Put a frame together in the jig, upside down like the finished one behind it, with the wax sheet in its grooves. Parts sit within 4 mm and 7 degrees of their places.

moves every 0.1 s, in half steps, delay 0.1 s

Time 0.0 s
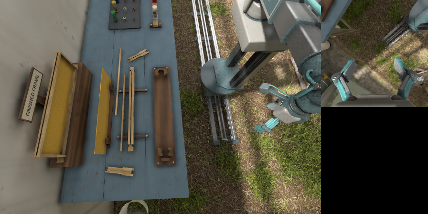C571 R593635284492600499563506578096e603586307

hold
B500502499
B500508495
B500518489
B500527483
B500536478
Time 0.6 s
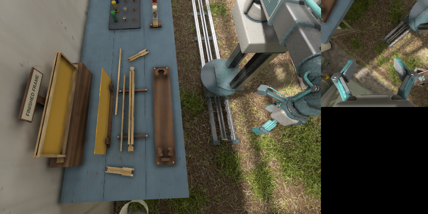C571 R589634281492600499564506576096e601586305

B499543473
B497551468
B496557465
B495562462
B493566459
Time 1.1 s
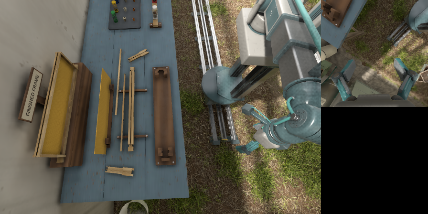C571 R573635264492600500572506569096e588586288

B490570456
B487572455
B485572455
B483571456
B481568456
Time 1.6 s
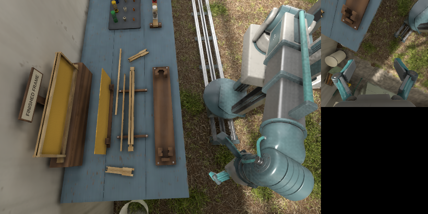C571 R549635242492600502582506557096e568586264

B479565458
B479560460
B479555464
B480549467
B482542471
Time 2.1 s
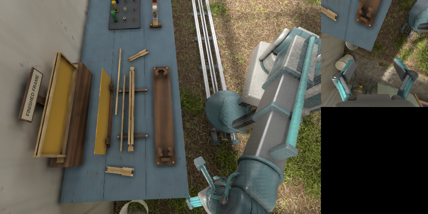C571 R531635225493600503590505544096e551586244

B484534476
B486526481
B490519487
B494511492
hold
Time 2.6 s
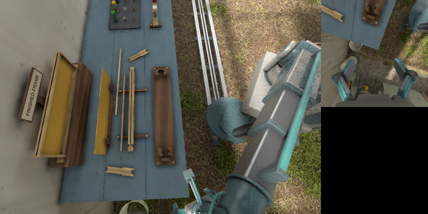C571 R522635218493600503592505538096e543586234

hold
hold
hold
hold
hold
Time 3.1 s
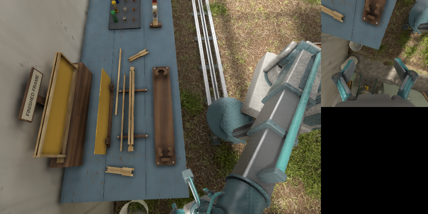C571 R522635219493600503593506537096e543586234

hold
R483500527496506502460
R467502555490514504460
R450502580480532507460
R446504590467548510460
R446504588459562512465
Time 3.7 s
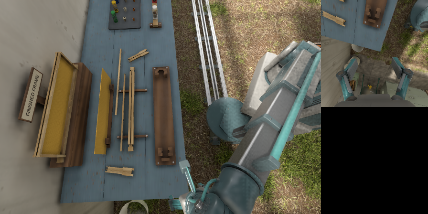C571 R518635225491600500595508531081e540586241

R448506586455568512500
R450506580453572510500
R452506578452572508500
R452506576452572504500
R452508578450572502500
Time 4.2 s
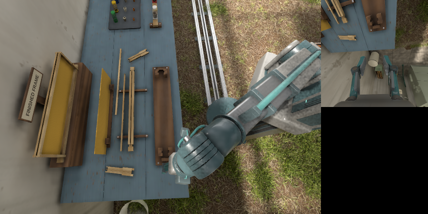C571 R508636241479595477597518483046e539590268

R450510578450572498500
R452512578452572494500
R452512580452572490500
R452512580453572486500
R452514580453572482500
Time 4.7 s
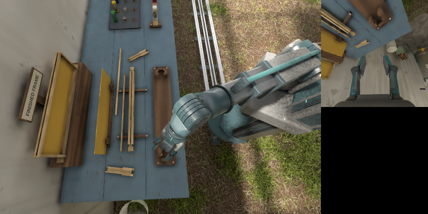C571 R498638257465585461576502435046e540597289

R452514580453572478500
R452516582455570474500
R452518582455568470500
R452520582458566464500
R452520582458566462500
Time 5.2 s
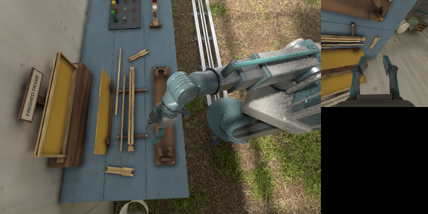C571 R489641273456578454536468412046e537603306

R452522582460564456500
R452524582462564454500
R454524580462562450500
R454524580465560446500
R456526578467556444500
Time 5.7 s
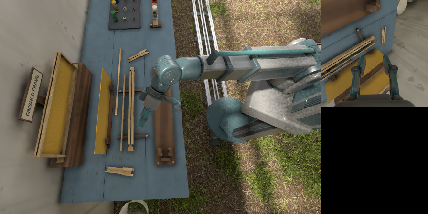C571 R480645289458577452484442420046e528607321

R456528578469554440500
R456530576469554438500
R456530576471552437500
R456532574473550433500
R458534574475548431500
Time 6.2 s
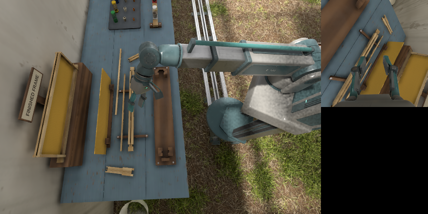C571 R471651304471580447435443450046e512610335

R459538572475546429500
R459542572477544429500
R457554572479542429500
R455564572481536433500
R461574556486528449500
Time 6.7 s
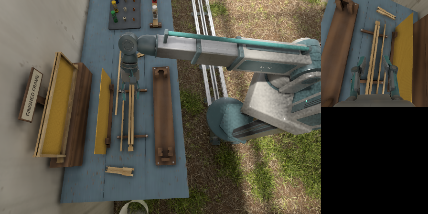C571 R463658318492579440404477483046e493616351

R472576537492518468500
R485558517
hold
hold
hold
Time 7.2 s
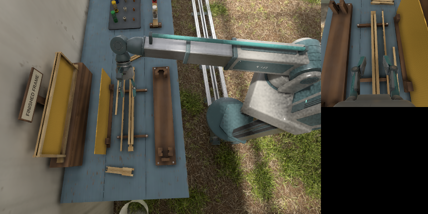C571 R458671326502576435400500496046e482629360

hold
R501514488
R501528476
R500552464
R500566462500498500500
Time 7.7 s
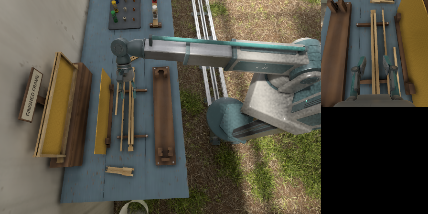C571 R458674324502576435400499496046e482630359

R499568470
R501558478
R501546486
R501536488
R500524492
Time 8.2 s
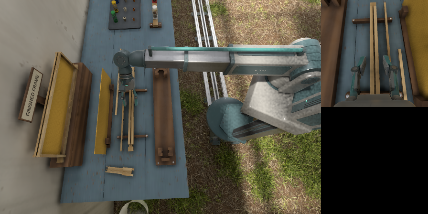C571 R458685319503576435400500495046e481640354

R500516496
hold
hold
R500500500500500500460
R500500500500500500460
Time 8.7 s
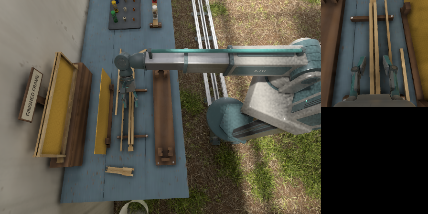C571 R458688318503576435400499496046e481643353

R500500500500500500460
R500500500500500500460
hold
hold
hold
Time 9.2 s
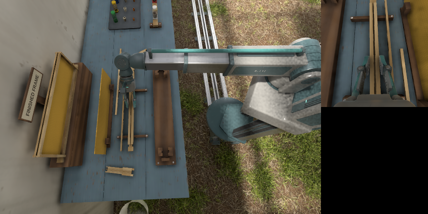C571 R458688318502576435400499496024e481643353

hold
R502482500
R508464498
R530444495
R557434491
R587436484
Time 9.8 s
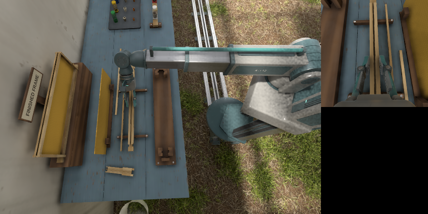C571 R460682317503576435400500496024e483640353

R609442481
R623452480
R627460480
R629468478
R627478478500500498500
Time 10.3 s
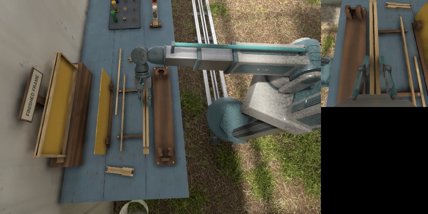C571 R482672314502576435400499496024e503630350

R611490481
R589502486
R557516491
R530524495
R510522498
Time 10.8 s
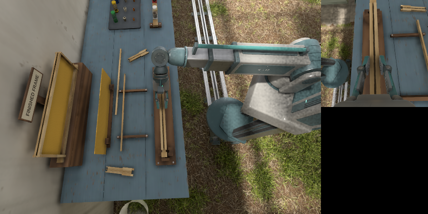C571 R500671310503576435400500496024e523629347

R502514500
hold
hold
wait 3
R500506500
R498516500
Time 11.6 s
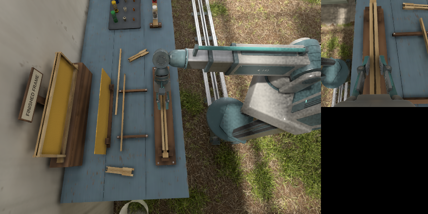C571 R501674310503576435400500496024e524631347

R498528500
R498538500
R500544500
R500544500
R500542500
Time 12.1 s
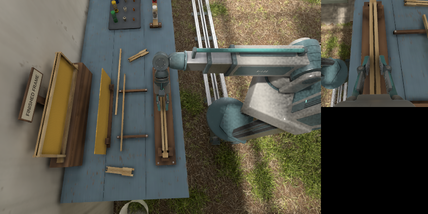C571 R501679310503576435400500496024e524636347

R500538500
R500528500
R500520500
hold
hold
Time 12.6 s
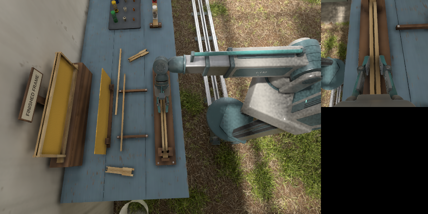C571 R501686310503576435400500496024e524642347

hold
hold
R500500500500500500515
hold
hold
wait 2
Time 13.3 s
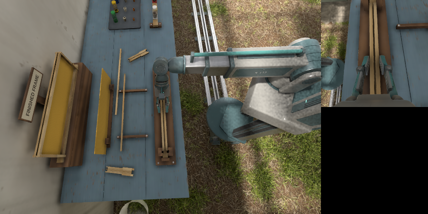C571 R501687310503576435400500496032e524642347

hold
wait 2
R498474508
R494446510500498502506
R476420497504494510500
R457412474507488518500
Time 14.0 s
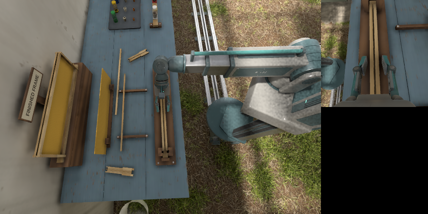C571 R500684311503576435400500496040e524639347

R435420443513480531500
R418434418516472539500
R409454400520464545500
R405468391520460543500
R403480387520454539500
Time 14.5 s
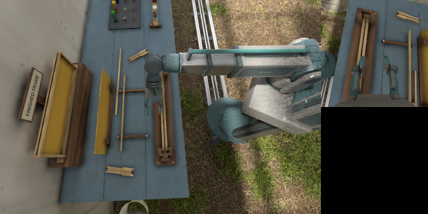C571 R488669301496581442404482481046e515625335

R405488385520450533500
R405496383521446527500
R408502381521442519500
R411506384522438511500
R413512384524434503500
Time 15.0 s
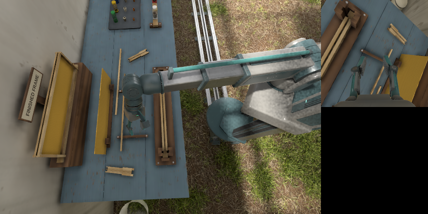C571 R469667278496588452422467447046e496619311

R415516386524432495500
R417520388525430487500
R421526390525430479500
R423532394525432473500
R427542394523436471500
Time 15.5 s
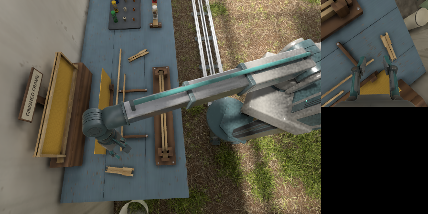C571 R453670256517594470454481413046e466618281

R433550399521442471500
R448562417517456477500
R467566438511472482500
R484552465
R495530484502494496500
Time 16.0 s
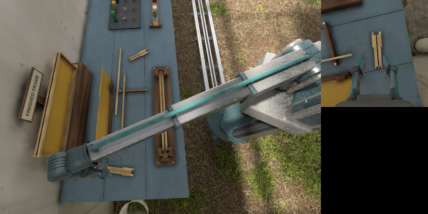C571 R440680238540591494487499401046e440629252

hold
hold
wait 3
R498500500
hold
hold
